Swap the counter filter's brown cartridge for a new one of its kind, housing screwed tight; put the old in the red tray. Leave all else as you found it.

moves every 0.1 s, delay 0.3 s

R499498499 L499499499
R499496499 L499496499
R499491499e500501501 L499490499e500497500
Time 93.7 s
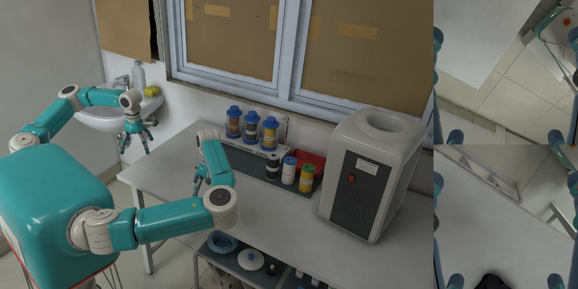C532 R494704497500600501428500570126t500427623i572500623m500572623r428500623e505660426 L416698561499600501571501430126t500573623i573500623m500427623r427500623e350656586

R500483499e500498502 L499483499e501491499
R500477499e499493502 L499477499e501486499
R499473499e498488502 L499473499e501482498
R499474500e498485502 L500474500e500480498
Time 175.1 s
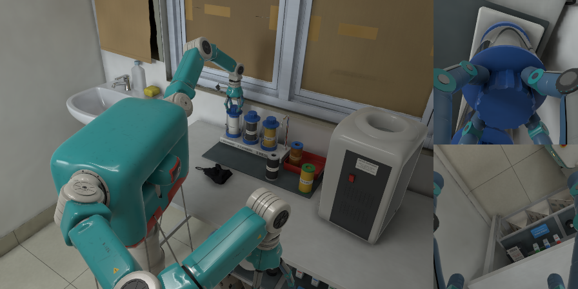C532 R527671380501600500532500595126t500427623i572500623m500572623r428500623e469640342 L522702654500600500463500593042t500527623i528500623m500472623r472500623e481611607

L500500499501557499500e495502502
L500500500501558499500
L500500500501558499500
L499500500501558499500
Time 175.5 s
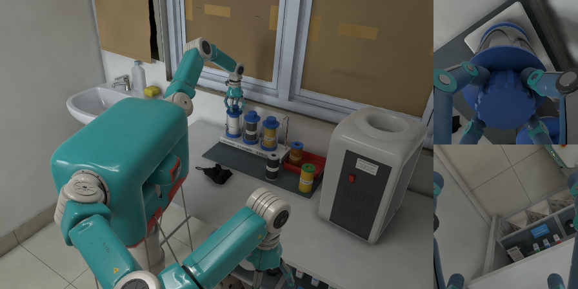C532 R527671380501600500532500595126t500427623i572500623m500572623r428500623e469640342 L522702654500600500545500589041t500526623i527500622m500472622r473500623e481612608

L499500500501557499500
L499500500501557499500
L499500500501557499500
L499500500501558499500
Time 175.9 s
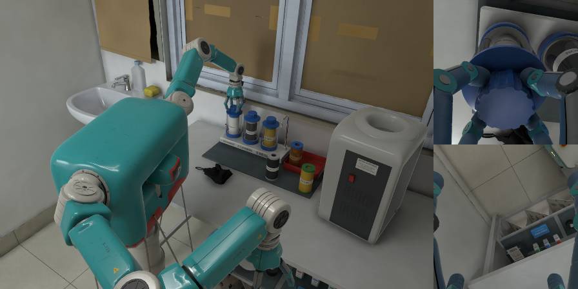C532 R527671380501600500532500595126t500427623i572500623m500572623r428500623e469640342 L522702654499600500597501524041t500526623i527500622m500472622r473500623e480612608

L499500500501558499500
L499500500501557499500e495503502
L499500501500557499500
L500500501500557499500
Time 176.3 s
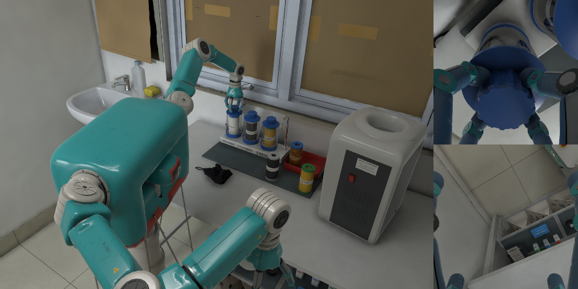C532 R527671380501600500532500595126t500427623i572500623m500572623r428500623e469640342 L522702654499600500582501443041t500526623i527500622m500472622r473500622e479613608

L500499501501558498500
L500499501500554498500t500477489i470500485m500531485r530500484
L500499501500535499500t500492497i489500496m500511496r511500496
L500499501500514499500t500501500i501500500m500499500r499500500
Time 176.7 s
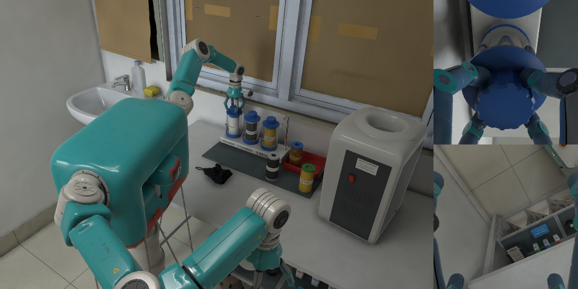C532 R527671380501600500532500595126t500427623i572500623m500572623r428500623e469640342 L522702654499600500511500401041t500526623i527500622m500472622r473500622e478614609

L500499501500504499500t500502500i502500500m500498500r498500500
L500499501500502499500t500503500i503500500m500497500r497500500
Lt500503500i503500500m500496500r497500500
Lt500507499i506500500m500494500r494500500
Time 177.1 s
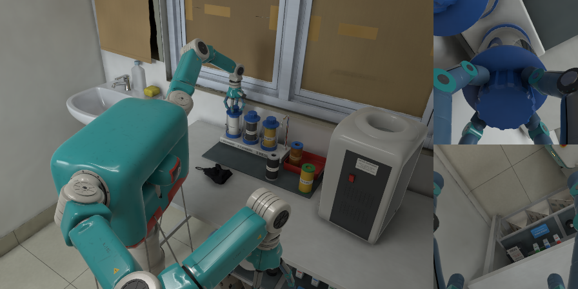C532 R527671380501600500532500595126t500427623i572500623m500572623r428500623e469640342 L522702654499600500469500405044t500528623i529500623m500471623r471500623e478614609

Li505500500m500496500
Lt500504500
L499499500500496500500t500501500m500499500
L499499500499475500500
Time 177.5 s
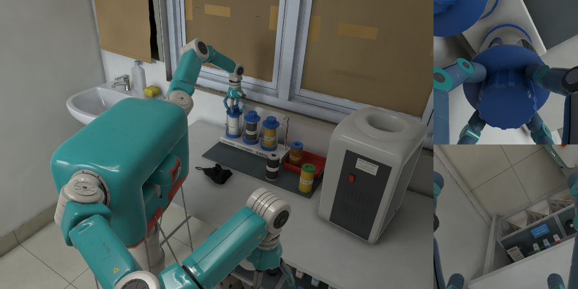C532 R527671380501600500532500595126t500427623i572500623m500572623r428500623e469640342 L522702654500600500467500406054t500534623i533500623m500466623r467500623e478614609

L500499500499453500500
L500499500499443500500
L499499500499441500500e500500500
L499499500499441500500
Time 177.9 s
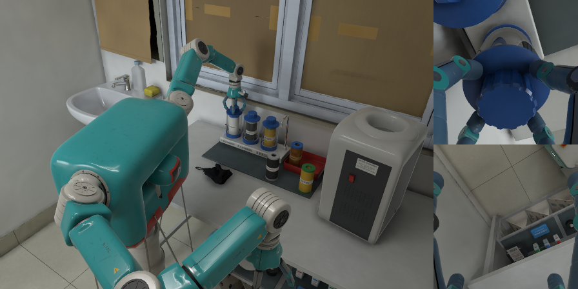C532 R527671380501600500532500595126t500427623i572500623m500572623r428500623e469640342 L522702654500600500492500400058t500536623i535500623m500465623r464500623e478614609

L499499500499440500500
L499499500499440501500
L500499500499440500500
L499499500500441500500
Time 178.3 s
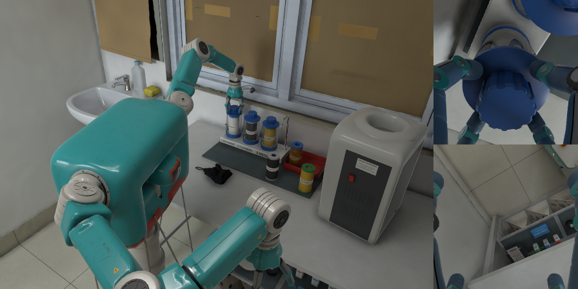C532 R527671380501600500532500595126t500427623i572500623m500572623r428500623e469640342 L522702654500600500571500430058t500536623i535500623m500465623r464500623e478613609

L499499500500441500500
L499499500499440500500
L500499500499440500500
L500499500499441500500e500501501
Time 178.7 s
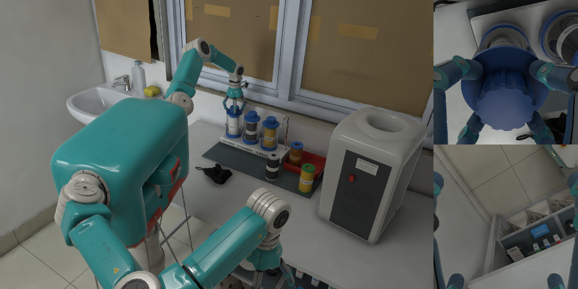C532 R527671380501600500532500595126t500427623i572500623m500572623r428500623e469640342 L522702654500600500599500510058t500536623i535500623m500465623r464500623e480612608

L499499500499440500500
L499499500499440500500
L499499501499441500500
L500499500499441500500
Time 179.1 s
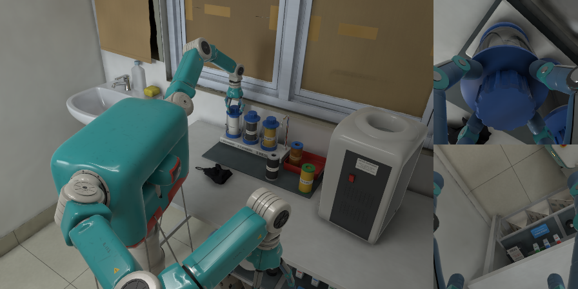C532 R527671380501600500532500595126t500427623i572500623m500572623r428500623e469640342 L522703654500600500555500584058t500536623i535500623m500465623r464500623e480612608

L500499500499440500500
L499499500499440500500
L499499500499440500500
L500499500499441500500
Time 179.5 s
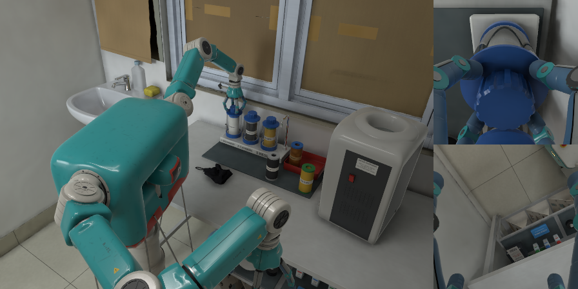C532 R527671380501600500532500595126t500427623i572500623m500572623r428500623e469640342 L522702654500600500470500595058t500536623i535500623m500465623r464500623e481612608

L500499500499445500500t500496500i497500500m500504500r503500500
L499499500499466500500i496500500r504500500
L499499500t500496500m500504500
L500499500500500500500t500496500i496500500m500504500r504500500
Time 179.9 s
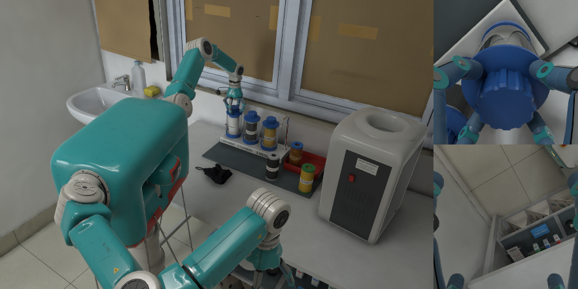C532 R527671380501600500532500595126t500427623i572500623m500572623r428500623e469640342 L522702654500600500407500538058t500536623i535500623m500465623r464500623e482611607

L500499500500506500500t500496500i496500500m500504500r504500500
L499499500501523500500t500496500i496500500m500504500r504500500
L499499501501542500500t500501500i496500500m500504500r504500500e496502502
L499500501501552500500i496500500m500499500r504500500
